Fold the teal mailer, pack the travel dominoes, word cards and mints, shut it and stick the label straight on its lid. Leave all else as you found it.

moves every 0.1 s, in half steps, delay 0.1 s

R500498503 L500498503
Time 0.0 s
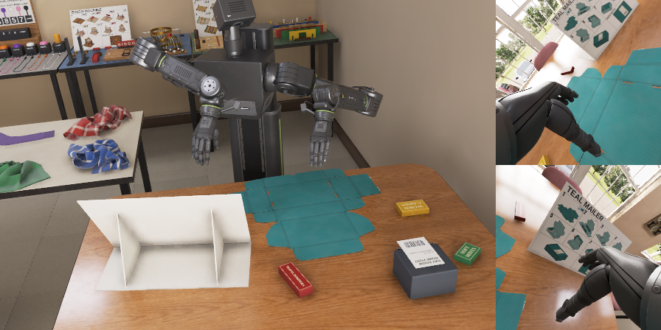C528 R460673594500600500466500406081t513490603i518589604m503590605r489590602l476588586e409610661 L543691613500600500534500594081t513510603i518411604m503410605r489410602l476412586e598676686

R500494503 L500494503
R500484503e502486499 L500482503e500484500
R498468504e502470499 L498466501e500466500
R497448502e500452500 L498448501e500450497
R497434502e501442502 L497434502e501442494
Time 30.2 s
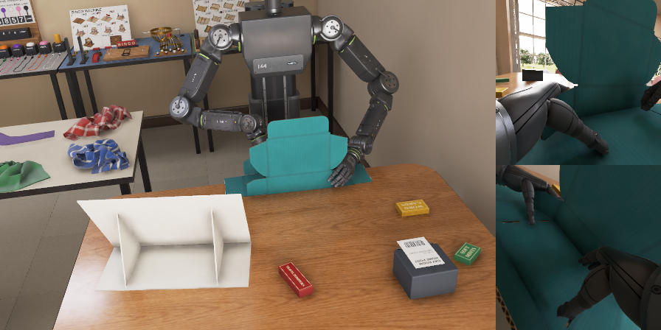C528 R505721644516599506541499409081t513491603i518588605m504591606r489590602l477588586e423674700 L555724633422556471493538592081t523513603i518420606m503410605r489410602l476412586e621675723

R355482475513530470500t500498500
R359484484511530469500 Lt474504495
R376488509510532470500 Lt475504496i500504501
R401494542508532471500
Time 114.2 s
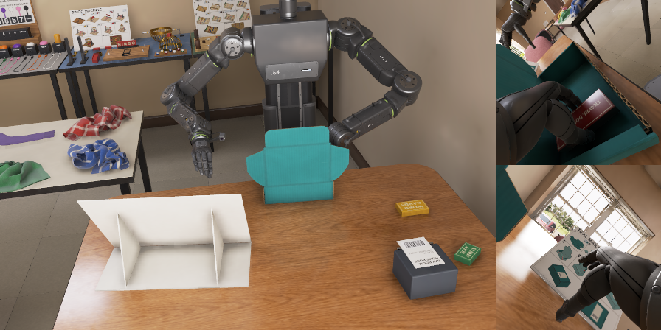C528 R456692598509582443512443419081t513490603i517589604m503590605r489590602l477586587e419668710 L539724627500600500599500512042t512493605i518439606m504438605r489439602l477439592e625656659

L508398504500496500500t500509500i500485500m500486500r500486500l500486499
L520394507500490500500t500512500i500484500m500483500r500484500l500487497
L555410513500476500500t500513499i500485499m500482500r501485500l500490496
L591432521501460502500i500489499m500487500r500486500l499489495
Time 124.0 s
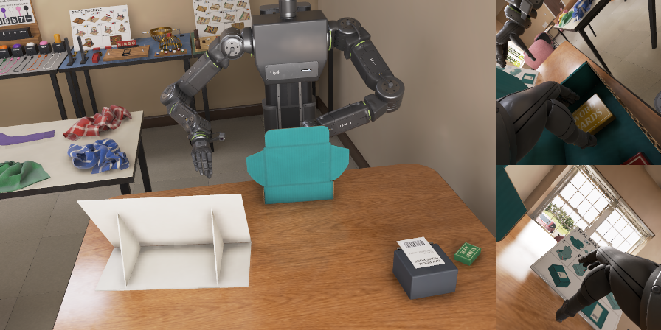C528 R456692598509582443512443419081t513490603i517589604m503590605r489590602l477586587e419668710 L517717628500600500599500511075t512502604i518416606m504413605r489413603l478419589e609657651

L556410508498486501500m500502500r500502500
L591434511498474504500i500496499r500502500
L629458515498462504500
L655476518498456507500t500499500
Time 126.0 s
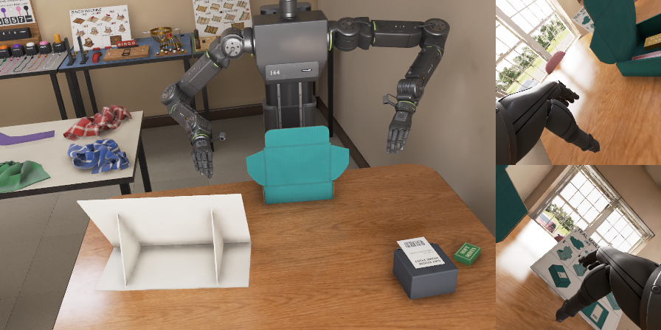C528 R456692598509582443512443419081t513490603i517589604m503590605r489590602l477586587e419668710 L607692622493599488548514586079t513506604i518415606m504414605r489414602l476415587e660624705

hold
hold
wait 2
L497500502
hold
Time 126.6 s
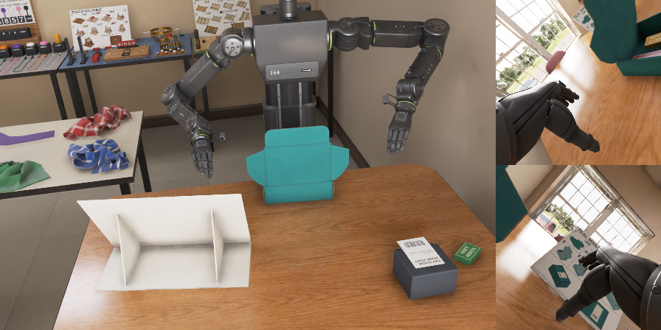C528 R456692598509582443512443419081t513490603i517589604m503590605r489590602l477586587e419668710 L607692622493599488548514587079t513506604i518415606m504414605r489414602l476415587e660624705

hold
hold
hold
B503501498
B513504491
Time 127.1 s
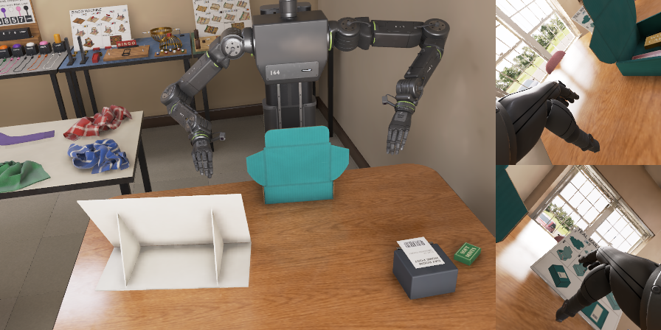C528 R456692598509582443512443419081t513490603i517589604m503590605r489590602l477586587e419668710 L607692622493599488548514586079t513506604i518415606m504414605r489414602l476415587e660625705

B527509481
B540513472
B550515467
B554516464
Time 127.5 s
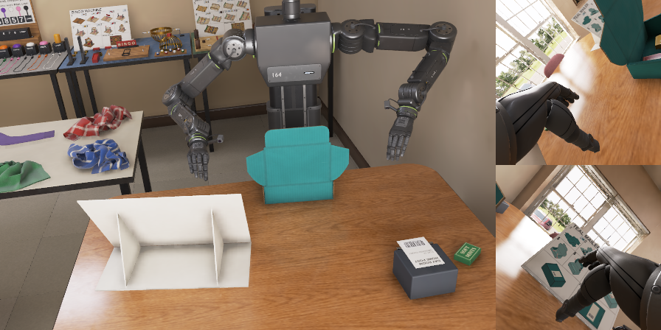C528 R452692591505582443507442419081t513490603i517589604m503590605r489590602l477586587e421668706 L604692606493599488553514583079t513506604i518415606m504414605r489414602l476415587e662625689

B553516464
B548514467
B538511474
B525508483
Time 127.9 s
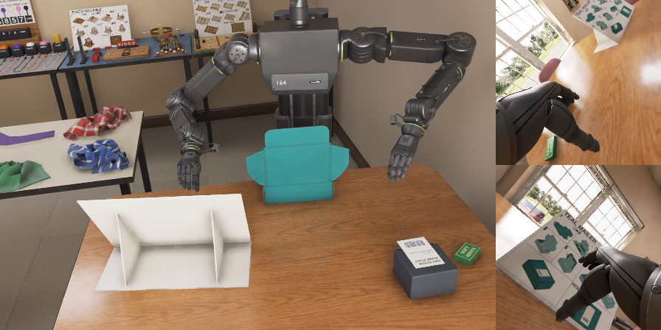C528 R445692577500582443499443418081t513490603i517589604m503590605r489590602l477586587e426668696 L598692578491599490561514578079t513506604i518415606m504414605r489414602l476415587e663625655

hold
hold
hold
hold
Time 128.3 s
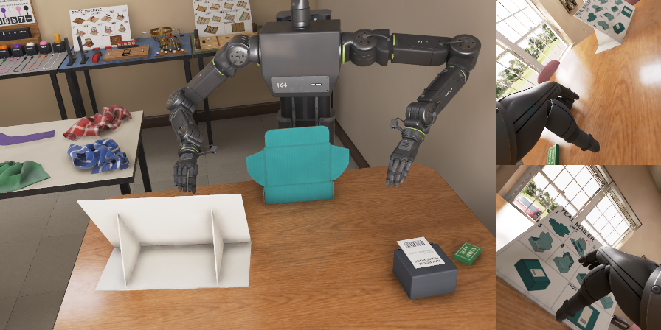C528 R444692576499582442497442418081t513490603i517589604m503590605r489590602l477586587e427668693 L596692573491599489563514577079t513506604i518415606m504414605r489414602l476415587e663624645

hold
hold
hold
hold
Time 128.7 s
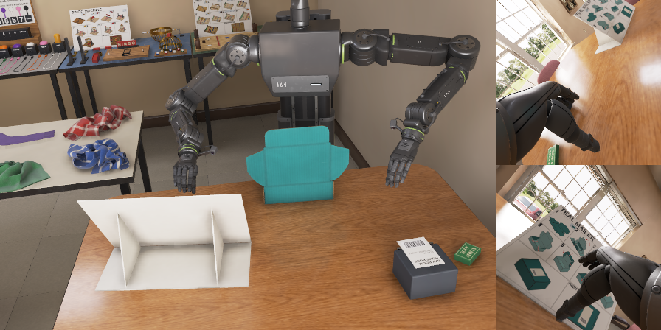C528 R443692575499582443497443418081t513490603i517589604m503590605r489590602l477586587e427668693 L596692572491599490563514577079t513506604i518415606m504414605r489414602l476415587e663625645

hold
hold
hold
L531510464503468500500
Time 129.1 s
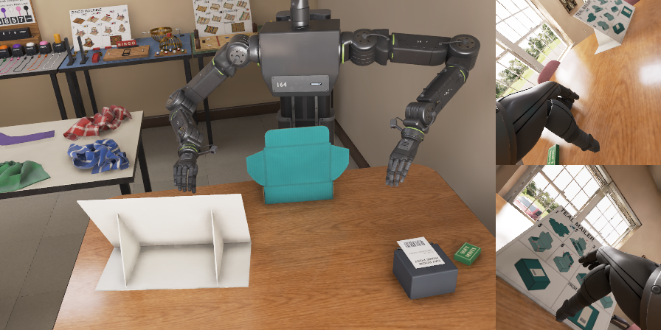C528 R444692576499582443497443418081t513490603i517589604m503590605r489590602l477586587e427668693 L596692573491599489563514577079t513506604i518415606m504414605r489414602l476415587e663624645

L561522431507434500500
L587532399508406501500
L597534386508394501500
L600534381507392500500
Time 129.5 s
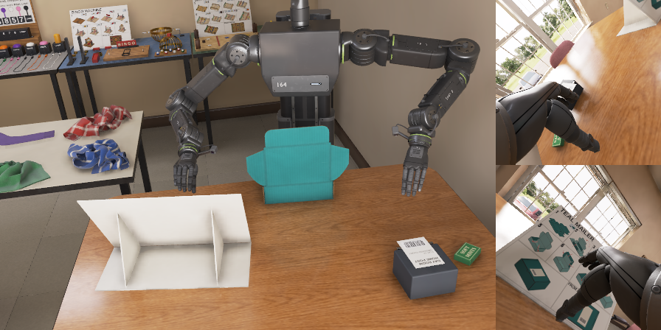C528 R444692576499582443497443418081t513490603i517589604m503590605r489590602l477586587e427668693 L605696563494599492535510593079t513506604i518415606m504414605r489414602l476415587e662627642

L602534380509390498500
L600534381509390498500
L602534380509388498500
L604536379509386498500e410556392
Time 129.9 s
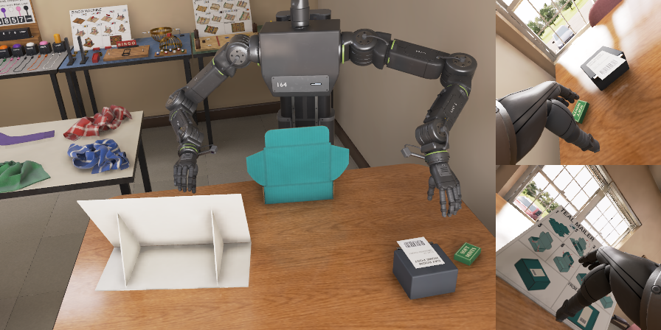C528 R444692576499582443497443418081t513490603i517589604m503590605r489590602l477586587e427668693 L623702541498600496470503595079t513506604i518415606m504414605r489414602l476415587e654637628

L602534383509390498500e392548384
L573524417506418498500
L540512454
hold
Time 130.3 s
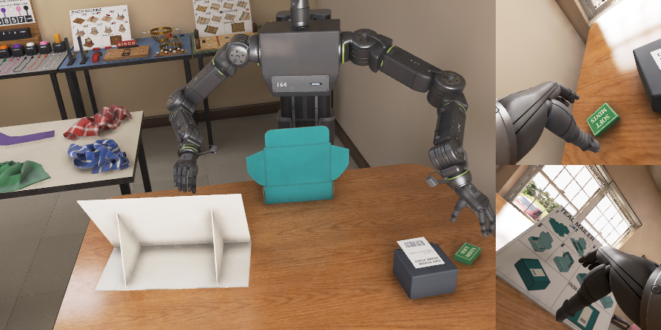C528 R444692575499582443497443418081t513490603i517589604m503590605r489590602l477586587e427668693 L635707526499600501431499572079t513506604i518415606m504414605r489414602l476415587e642643615

hold
L501498502499498498500
hold
hold
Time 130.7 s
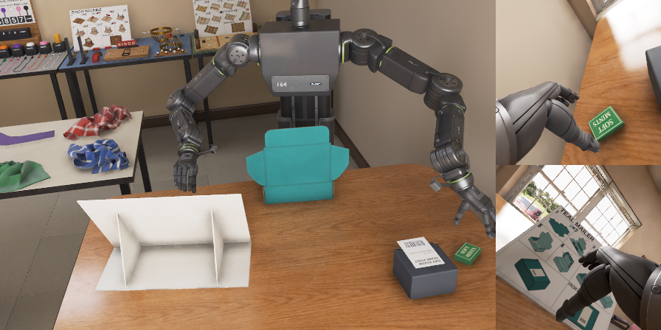C528 R444692576499582443497443418081t513490603i517589604m503590605r489590602l477586587e427668693 L636707525500600500427500569079t513506604i518415606m504414605r489414602l476415587e639643613

L491534494t500494500i500502499m500505500r500505500l500504502
L486568491499502498500
L483594491t500494500i500501499m500505500r500505500
L487596492t500495500i500498499m500505500r500505500l500504502
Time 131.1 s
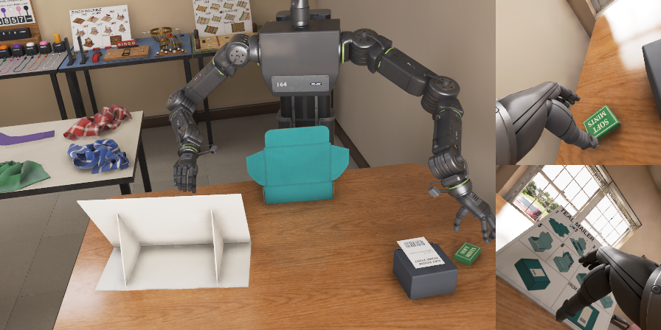C528 R444692576499582443497443418081t513490603i517589604m503590605r489590602l477586587e427668693 L635713524500600500428500569069t513501604i517420607m504418605r489419602l476418589e637645612

L493578498t500494500m500505500r500505500l500504502
L498554501t500494500i500496498m500505500r500505500l501504502
L500530503t500494500i500492498m500505500r500505500l501504501
Lt500495500m500505500r500505500l500505501
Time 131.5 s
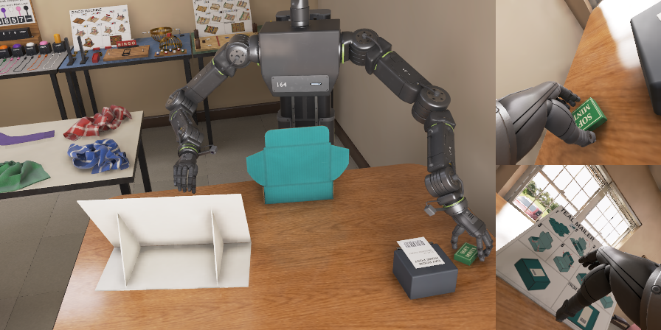C528 R443692576499582443497443418081t513490603i517589604m503590605r489590602l477586587e427668693 L633725523500600500428500569060t513495604i517420607m504424605r489425602l477423591e629652609

Lt500495500m500505500r500505500l500505500
Lt500496500m500505500r500505500l499502499
Lt500496500m500505500r500505500
Lt500496500m500505500r500505500
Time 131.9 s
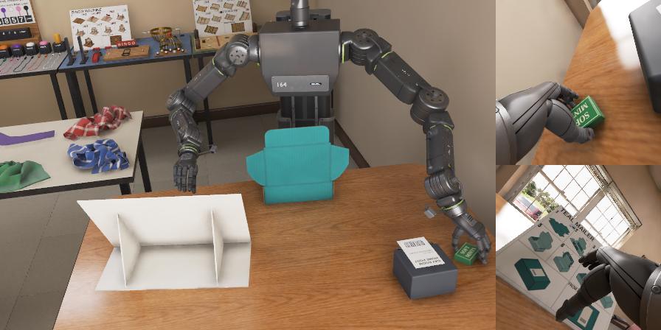C528 R443692576499582443497443418081t513490603i517589604m503590605r489590602l477586587e427668693 L633726523500600500428500569054t513489604i517413605m504431605r489432602l477431592e628653609

Lm500505500r500505500l500502499
Lt499501500m499500500r500497500l500504500
Lt500488499i500506502m500502500r500494500l500496500
Lt501476495i500513503m500505499
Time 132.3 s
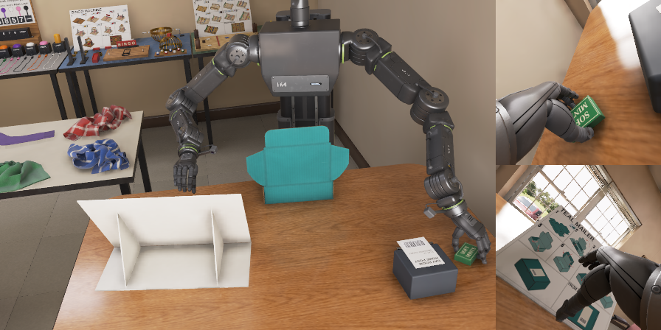C528 R443692576499582443497443418081t513490603i517589604m503590605r489590602l477586587e427668693 L633726523500600500428500569053t513489604i517413605m503433605r489432602l477433591e628653609

Lt502468490i500518503m500509497
L500496503t501474492i500514502m500513497r500502500
L500488503t500477492i500510500m501521495r500506500l500502500
L500472503t500477492m501522495l500503500
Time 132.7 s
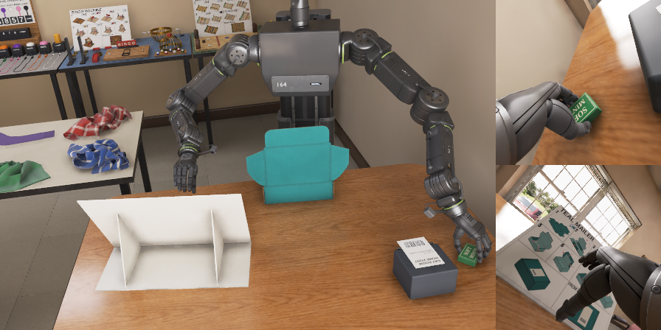C528 R443692576499582443497443418081t513490603i517589604m503590605r489590602l477586587e427668693 L633726523500600500428500569040t514479604i517425608m502428606r489428602l477426591e628653609

L500438500m501522495r501506499
L500406500t500474491r501506499
L498384501e544448509
L500382503e542446509
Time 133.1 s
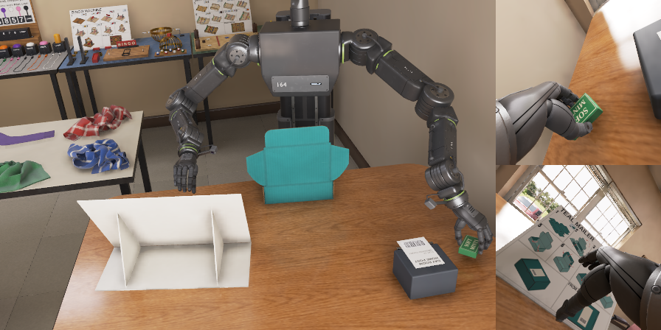C528 R444692576499582443497443418081t513490603i517589604m503590605r489590602l477586587e427668693 L633714523501600499428501569039t516481604i517428608m502431606r490431602l477429591e634648611

L500412503t497473490m502519495
hold
L500480503
hold
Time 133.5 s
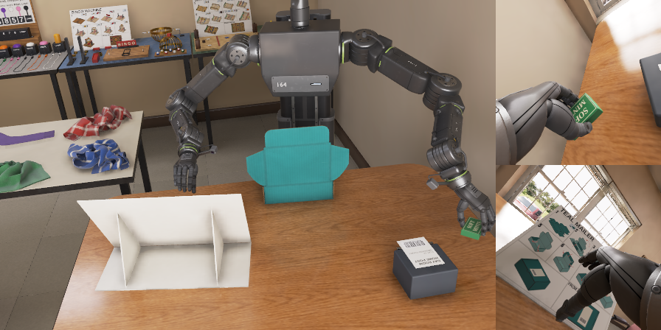C528 R444692576499582443497443418081t513490603i517589604m503590605r489590602l477586587e427668693 L633704523500600500428501569039t515481604i517428608m503430606r490431602l477429591e638643611

hold
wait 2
Lt496473490i500506500 B499500500
B493498504
B480496510
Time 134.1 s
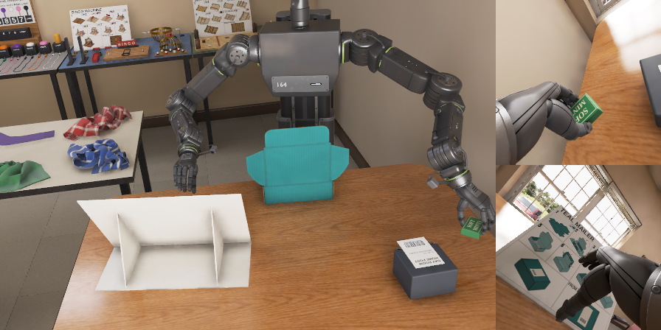C528 R444692576499582443497443418081t513490603i517589604m503590605r489590602l477586587e427668693 L633704523500600500428500569039t515481604i517428608m503430606r490431602l477429591e638643612

B466492517
B453489523
B444487528
B439486531
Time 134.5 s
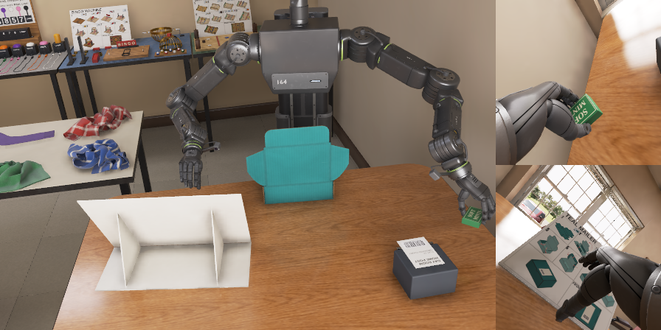C528 R448692584501582443501443418081t513490603i517589604m503590605r489590602l477586587e426668701 L640704540500600500425500566039t513481604i517429607m503430606r490431602l477429591e641642629

B438485531
B441485530
B448487526
B458490521
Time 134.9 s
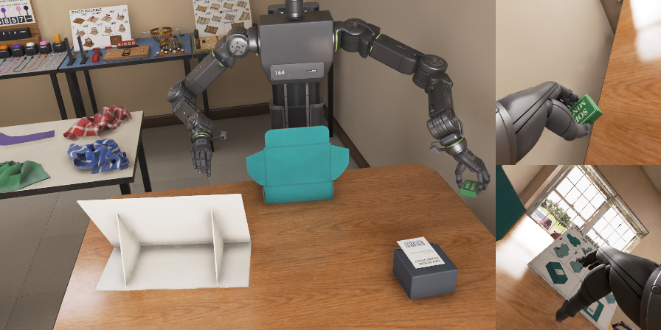C528 R456692602506582443508442419081t513490603i517589604m503590605r489590602l477586587e424668716 L651703575500600500419500559039t513481604i517429607m503430606r490431602l477429591e644643663

B471494515
B485497508
hold
hold
